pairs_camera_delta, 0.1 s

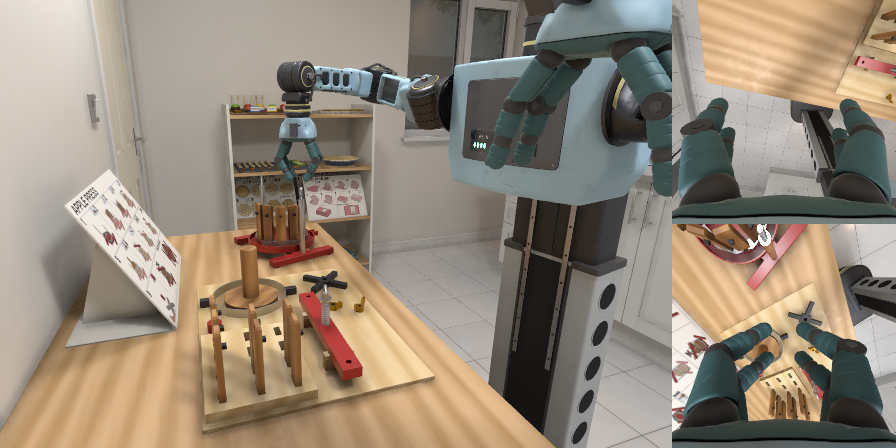R -88 -120 991, 0 96 29, 99 4 -14, 24, tips 19 -20 131, 19 20 131, -19 20 131, -19 -20 131. L 195 -49 325, 0 96 28, -51 -24 82, 112, tips 19 66 131, 19 -66 131, -19 -66 131, -19 66 131. Base. Camera 1212, 0 -96 -28

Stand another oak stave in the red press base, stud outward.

R: position x=-11 y=+31 z=-82 rotation rx=-0.5 ry=-6.2 rz=-1.8 grip=-1 thumb thumb_x=+0 thumb_y=+0 thumb_z=+0 index index_x=+0 index_y=+0 index_z=+0 middle middle_x=+0 middle_y=+0 middle_z=+0 ring ring_x=+0 ring_y=+0 ring_z=+0 | L: position x=+0 y=+0 z=+0 rotation rx=+0.1 ry=+0.0 rz=+0.0 | base forward=+0 left=+0 turn_left=+0.0
